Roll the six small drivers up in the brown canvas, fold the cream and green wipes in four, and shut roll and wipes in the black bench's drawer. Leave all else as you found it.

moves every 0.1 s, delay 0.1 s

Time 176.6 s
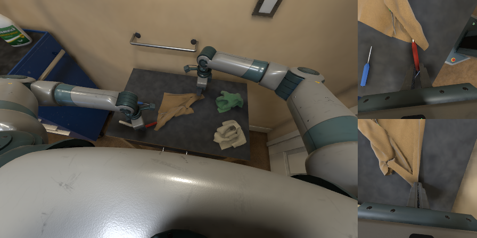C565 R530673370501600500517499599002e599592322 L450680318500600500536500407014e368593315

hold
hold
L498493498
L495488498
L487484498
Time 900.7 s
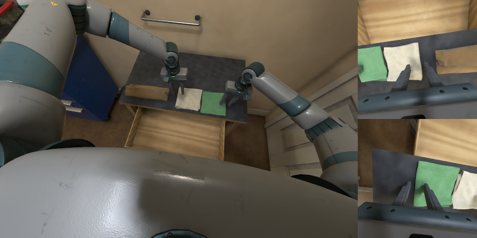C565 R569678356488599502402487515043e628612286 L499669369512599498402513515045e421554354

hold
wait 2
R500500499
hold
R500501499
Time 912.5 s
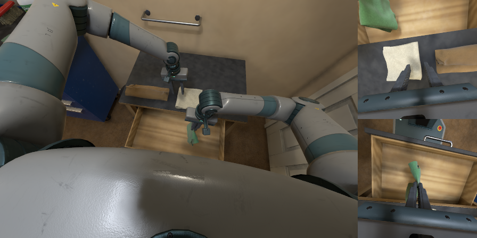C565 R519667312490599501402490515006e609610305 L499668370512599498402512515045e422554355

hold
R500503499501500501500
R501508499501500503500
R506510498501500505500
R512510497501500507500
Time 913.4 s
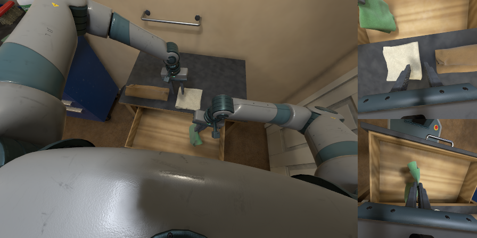C565 R524671311478598503404478515006e621610296 L499668370512599498402512515045e422554355

R521507496501500508500e532495466
R520507496501500507500
R521508496501500507500
R520510496501500507500
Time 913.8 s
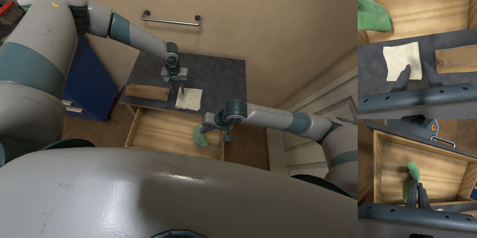C565 R531674310470595505406469514006e632609285 L499668370512599498402512515045e422554355

R519511496501500507500
R518512497502500506500
R515511497501500505500
R511508498501500504500
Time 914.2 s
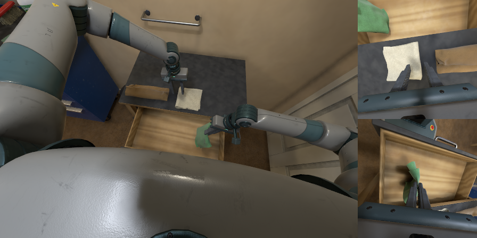C565 R538678309462593506409462514006e640606275 L499668370512599498402512515045e422554355

R506504498
hold
hold
hold
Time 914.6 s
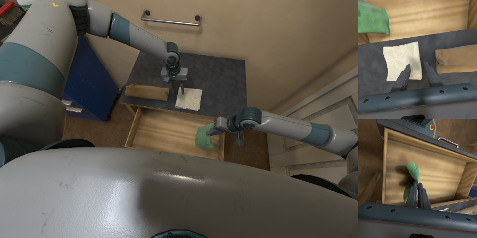C565 R540680309460591506410459514006e644604270 L499668370512599498402512515045e422554355

hold
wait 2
R496495500500500498500
R492491500499500496500
R486484501499500493500
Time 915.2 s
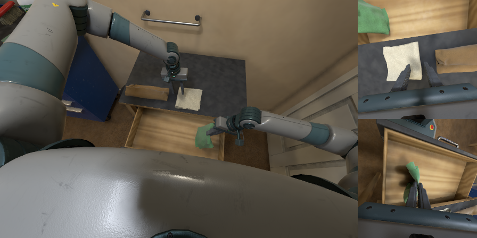C565 R540679309461592506409460514006e643604270 L499668370512599498402512515045e422554355

R483480502498500490500
R480478503499500489500
R478479503499500489500
R475483503499500491500
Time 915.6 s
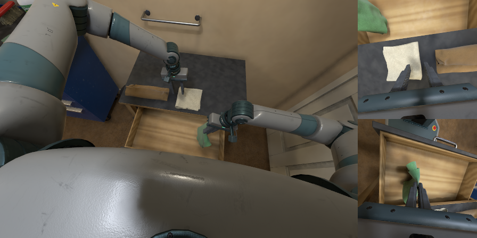C565 R533672310472596504405472514006e634607284 L499668370512599498402512515045e422554355

R472488503499500492500
R470492503499500493500
R469494503499500494500
R468494504499500495500
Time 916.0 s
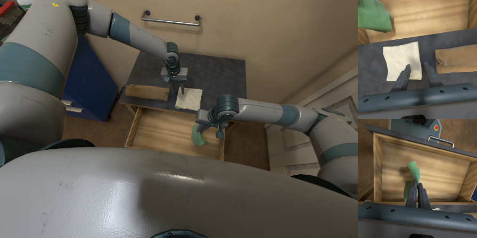C565 R525669311479598503403479515006e624609294 L499668370512599498402512515045e422554355

R468495504499500496500
R469496504500500496500
R471498504500500497500
R474501503500500498500
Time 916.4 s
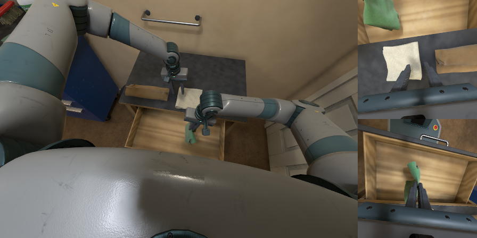C565 R515668312485599502402484515006e610612303 L499668370512599498402512515045e422554355

R478504502
R481507502
R485509501501500501500
R496508500501500504500
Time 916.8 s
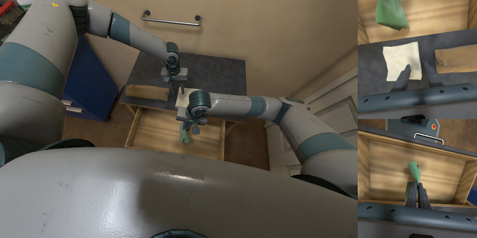C565 R507670314486599502402486515006e600614307 L499668370512599498402512515045e422554354

R508507497501500506500
R518505496501500508500
R523505496502500508500
R524506496501500508500
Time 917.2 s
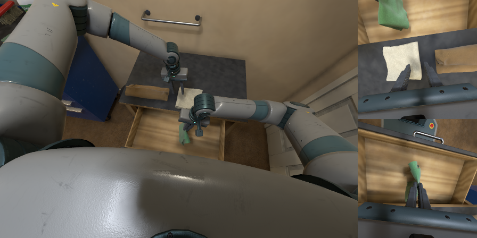C565 R511672313478598503404478515006e609615301 L499668370512599498402512515045e422554355

R523506496501500508500
R522507496501500508500
R522508495501500508500
R522510495502500508500
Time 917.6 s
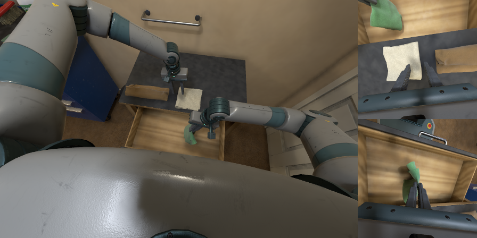C565 R517675312470595504406470514006e619614294 L499668370512599498402512515045e422554355

R521512496502500508500
R519515496502500507500
R517516497501500507500
R515518497501500507500
